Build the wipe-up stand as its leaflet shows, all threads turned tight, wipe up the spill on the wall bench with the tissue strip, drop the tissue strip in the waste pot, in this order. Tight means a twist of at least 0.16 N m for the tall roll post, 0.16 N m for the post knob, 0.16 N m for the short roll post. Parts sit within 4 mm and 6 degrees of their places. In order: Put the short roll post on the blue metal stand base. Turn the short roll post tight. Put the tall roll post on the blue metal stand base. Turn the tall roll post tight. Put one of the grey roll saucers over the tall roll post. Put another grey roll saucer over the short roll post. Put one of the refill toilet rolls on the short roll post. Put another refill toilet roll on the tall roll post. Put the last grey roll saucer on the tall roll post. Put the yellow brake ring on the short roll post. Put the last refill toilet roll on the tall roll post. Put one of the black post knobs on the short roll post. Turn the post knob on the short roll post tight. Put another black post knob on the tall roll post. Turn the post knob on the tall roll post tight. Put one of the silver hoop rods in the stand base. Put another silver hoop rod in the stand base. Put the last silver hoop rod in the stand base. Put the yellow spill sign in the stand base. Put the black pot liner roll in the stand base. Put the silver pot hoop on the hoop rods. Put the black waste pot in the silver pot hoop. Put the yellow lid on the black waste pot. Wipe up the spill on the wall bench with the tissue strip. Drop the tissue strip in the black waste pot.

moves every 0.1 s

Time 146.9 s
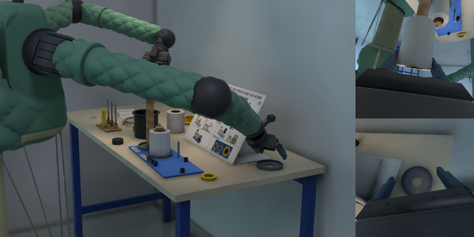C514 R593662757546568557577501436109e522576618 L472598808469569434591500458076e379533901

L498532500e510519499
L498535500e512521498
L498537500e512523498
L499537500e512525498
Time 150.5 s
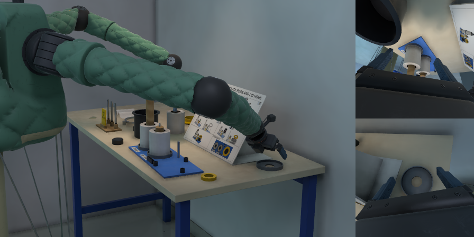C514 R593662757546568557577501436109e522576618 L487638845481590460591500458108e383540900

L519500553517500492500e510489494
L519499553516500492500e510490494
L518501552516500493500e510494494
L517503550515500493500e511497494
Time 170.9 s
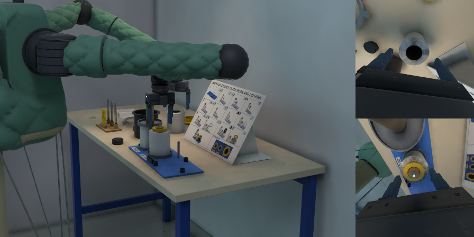C514 R486637785500600500594500535071e540558674 L501645883500600500591500458108e387533898

R531465501500500499495
R542471501500500499491
R548476501
R550478501500500500496
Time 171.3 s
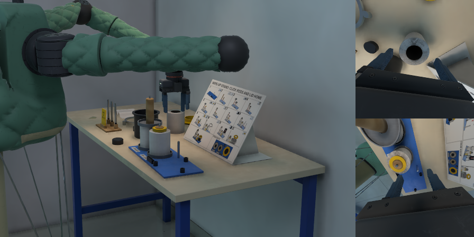C514 R502625786500600500594500535062e539551667 L501645883500600500591500458108e387533898

R550480501e498492492
R548481501
R550480502
R550481501
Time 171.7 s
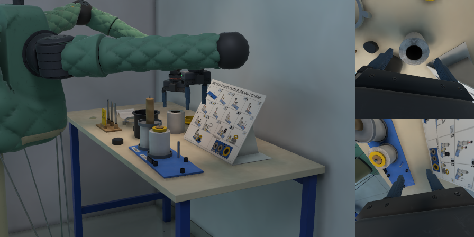C514 R523618786500600500594500535058e538548661 L501645883500600500591500458108e386533898

R549482501
R549482501e501496506
R546483502e501494507
R540484501
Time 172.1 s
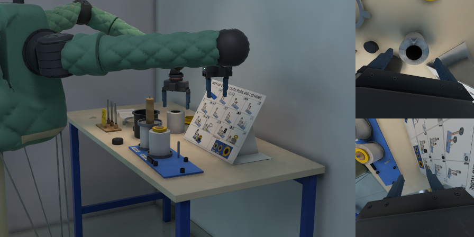C514 R544611787500600500594500535058e538545660 L501645883500600500591500458108e387533898

R532487501
R524488501
R515493501
R508495500
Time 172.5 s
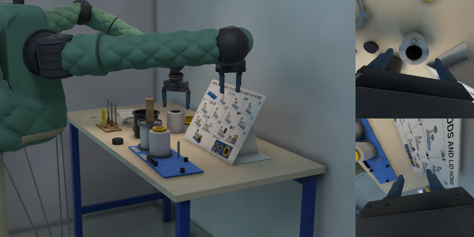C514 R555607787500600500594500535058e538545661 L501645883500600500591500458108e386533898

R503497500
hold
hold
hold
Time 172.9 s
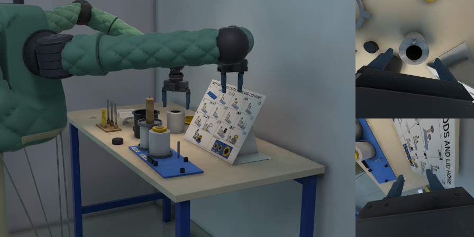C514 R556607787500600500594500535058e538545661 L501645883500600500591500458108e386533898

L498508501
L497518502
L497525501e514520497
L498525501
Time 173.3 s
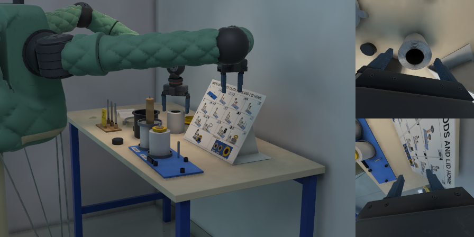C514 R556607787500600500594500535058e538544661 L500652884500600500591500458108e388537898

L499518500
R498498500 L498513500
hold
L499500500
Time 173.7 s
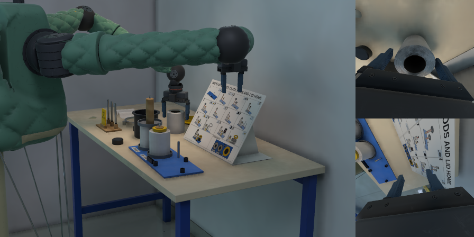C514 R556607787500600500594500535058e538544661 L500658884500600500591500458108e389540898

hold
L499499500500500500465
hold
hold
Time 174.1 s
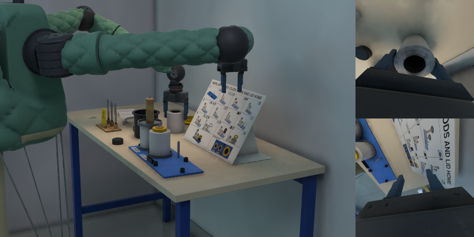C514 R556607787500600500594500535058e538544661 L500658884500600500591500458084e389540898

hold
hold
hold
hold
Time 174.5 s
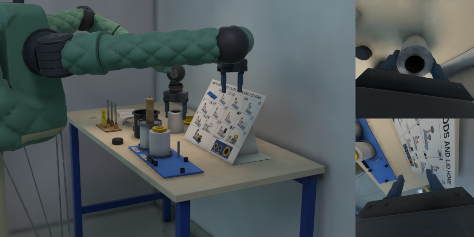C514 R556607787500600500594500535058e538544661 L500658884500600500591500458076e389540898

hold
L498487500
L498473499
L498458499e500484498
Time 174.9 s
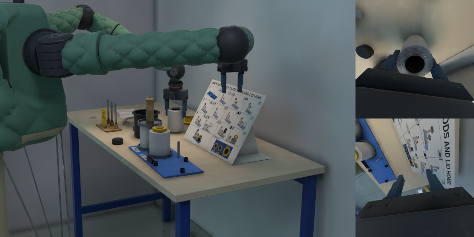C514 R556607787500600500594500535058e538544661 L500653884500600500591500458076e388538898

L497450497e499478497
L495444491e496475497
L492445483e495477497
L489450473e496478496
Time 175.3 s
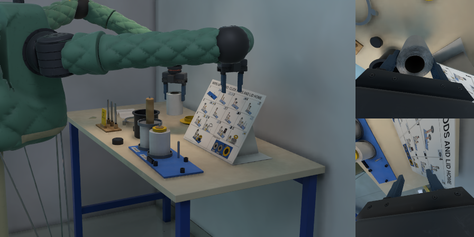C514 R556607787500600500594500535058e538544661 L499632880500600500591500458076e383525898

L486456466e497478495
L484461460
L482463455
L481467452
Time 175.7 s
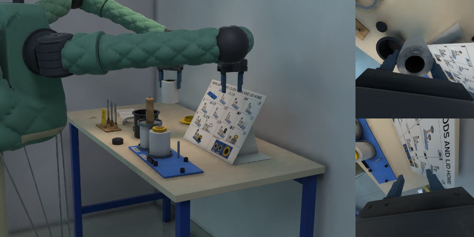C514 R556607787500600500594500535058e538544661 L493616864500600500591500458076e378514896

L481469452e503481491
L481470451e505480490
L481470452e505481490
L481470452e506483490
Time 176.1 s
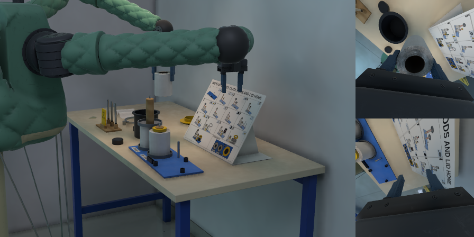C514 R556606787500600500594500535058e538544661 L486604844500600500591500458076e377503893

L481470452e507483488
L481470451
L480472451500500500500
L481481455e511487488
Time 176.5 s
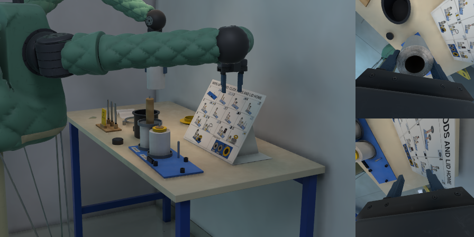C514 R556607787500600500594500535058e538544662 L478592824500600500591500458076e377494888

L483490458e514490488
L488505470e517500492
L493514483e516508497
L496515493e513511500
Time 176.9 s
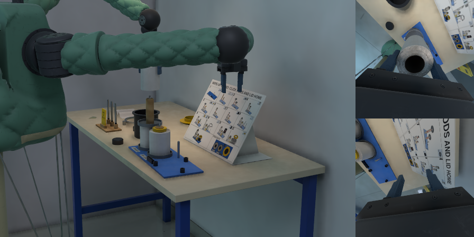C514 R556607787500600500594500535058e538544662 L474593811500600500591500458076e381491884

L497510498e510510501
L498504500e507507501
hold
hold
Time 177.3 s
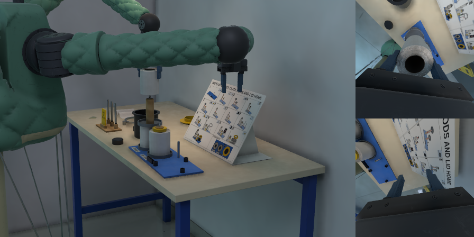C514 R556607787500600500594500535058e538544662 L473596811500600500591500458076e382492884

hold
hold
hold
hold
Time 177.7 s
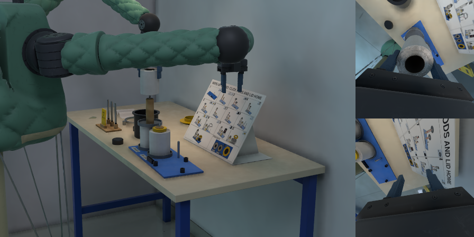C514 R556607787500600500594500535058e538544662 L474596810500600500591500458076e383492884

hold
hold
L498502499
L498506499
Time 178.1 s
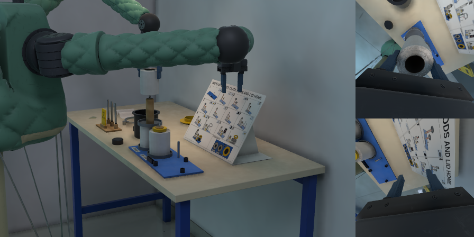C514 R556607787500600500594500535058e538544662 L473597810500600500591500458076e383492884

L498514500
L498521501
L498529500
L499534500e518520501
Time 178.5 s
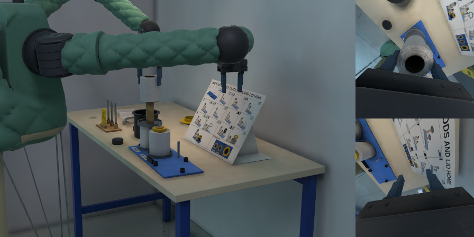C514 R556607787500600500594500535058e538544662 L473605810500600500591500458076e386496885

L498537500e520521500
L499536500e519522500
L498534500e518524501
L498531500e516523501
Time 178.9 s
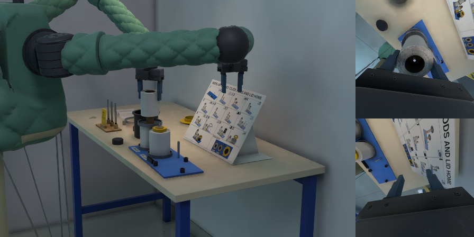C514 R556607787500600500594500535058e538544662 L473621810500600500591500458076e392503885

L498524500
L499514500
L499505500
hold
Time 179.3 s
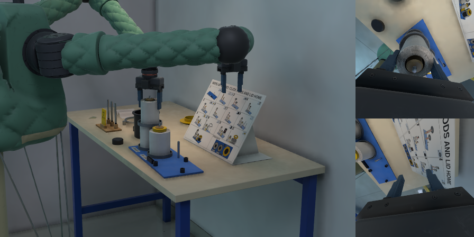C514 R556607787500600500594500535058e538544662 L473628811500600500591500458076e395507885

hold
L498499500500500500526
hold
hold
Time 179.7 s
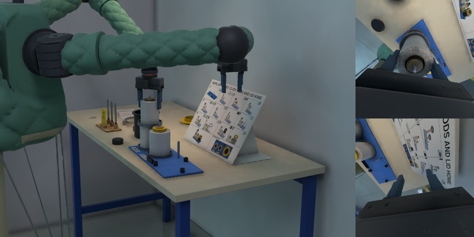C514 R556607787500600500594500535058e538544662 L473628810500600500591500458079e395507885

hold
hold
hold
hold
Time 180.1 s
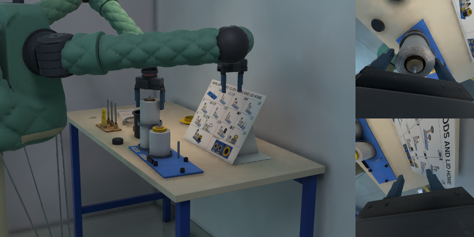C514 R556607787500600500594500535058e538544662 L473628810500600500591500458102e395507885

hold
L499488500
L498476501500500500497
L497465508500498500500e486487503
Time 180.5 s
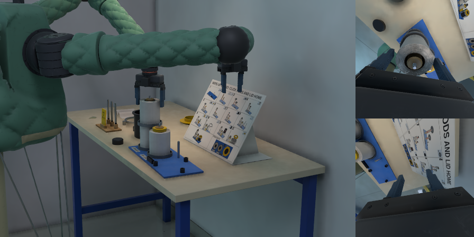C514 R556607787500600500594500535058e538544662 L473624811500600500591500458099e393505885

L494464517500497500495e479487506
L491474533500495500500e471495513
L487490545500494500493e467506519
L487500553500493500500e467512521
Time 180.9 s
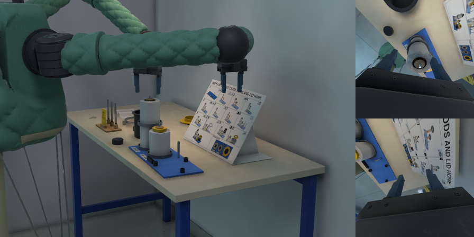C514 R556607787500600500594500535058e538544662 L470614823500600500593500464087e380501890

L487505554500492500494e469513519
L487507554500492500500e471514517
L486507553500493500494e469523520
L486507553501493500500e469529521
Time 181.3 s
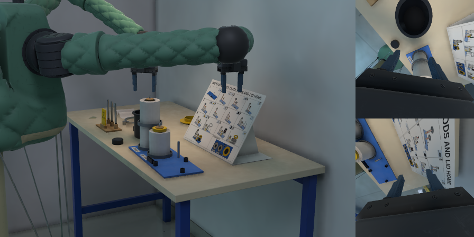C514 R556607787500600500594500535058e538544661 L466617845500600500597500474075e364506898

L486508554501492500500e467540523
L487508553500493500500e470535519
L486510553500493500500e474525513
L487512550501493500500e481520509
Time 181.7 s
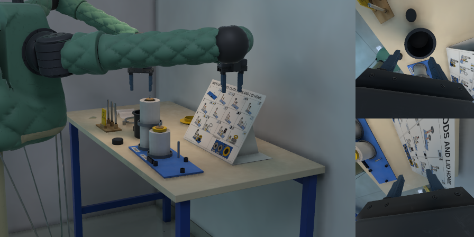C514 R556606787500600500594500535058e538544661 L460621867500600499599500484075e349517906

L488517549501492500497e479533512
L490528541500492500500e488538511
L491540534500493500500e497534508
L494547522501493499500e507529505
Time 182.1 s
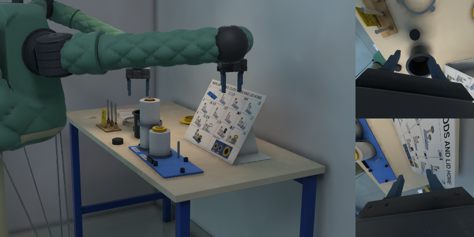C514 R556607787500600500594500535058e538544661 L456633884499600499600501495072e341529910

L496550513501493499500e514528503
L498548505501493500500e513537504
L498543502500494500500e510540504
L498535500500495499500e510529502
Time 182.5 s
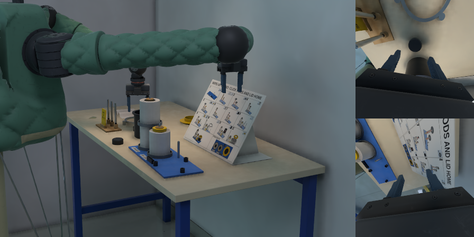C514 R556607787500600500594500535058e538544661 L455652888499600500600501505072e343542912

L498528499500496499500
L500516499
L500509499500499500500
L500503500
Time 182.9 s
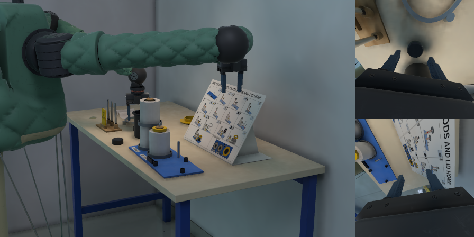C514 R556606787500600500594500535058e538544661 L455662888500600500600500509072e345547912

hold
hold
hold
L499499499
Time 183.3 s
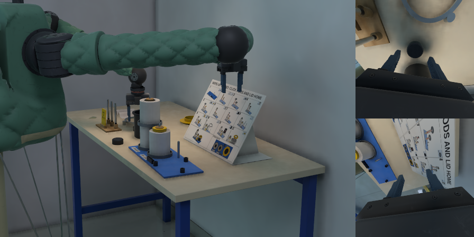C514 R556607787500600500594500535058e538544661 L455662888500600500600500509072e345547912

hold
L499499498
hold
hold
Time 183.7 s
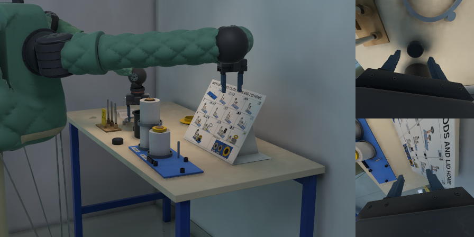C514 R556607787500600500594500535058e538544661 L455662888500600500600500509072e345547912

hold
hold
hold
hold
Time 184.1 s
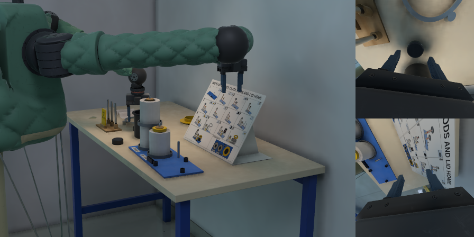C514 R556607787500600500594500535058e538544661 L455662888500600500600500509072e345547912

hold
hold
L500511501
L500523503
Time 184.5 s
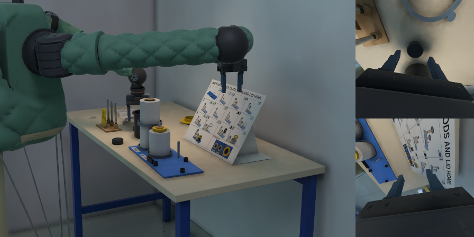C514 R556606787500600500594500535058e538544661 L455663888500600500600500509072e346548912

L499525502500499500500
L499517501e514509498
L499508500e511505499
hold
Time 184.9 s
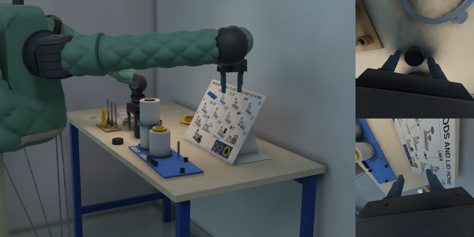C514 R556607787500600500594500535058e538545661 L455672889500600500600500510072e348552912

hold
L498501499501500500460
L499499500501500500460
L500498500500500500460
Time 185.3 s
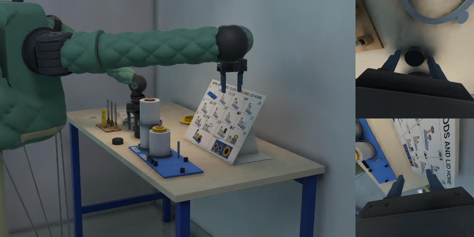C514 R556607787500600500594500535058e538544661 L455672889500600500600500510063e348552912

L499498500500500500460
L499498499500500500490
L499498499500500500490
L499498499500500499490
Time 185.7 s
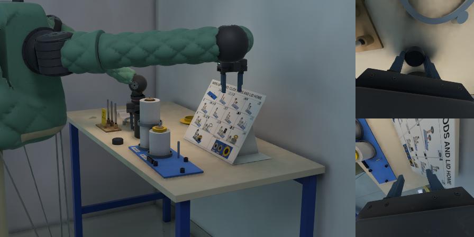C514 R556607787500600500594500535058e538544661 L455672889500600500600500510049e348552912

hold
L499499500
hold
hold
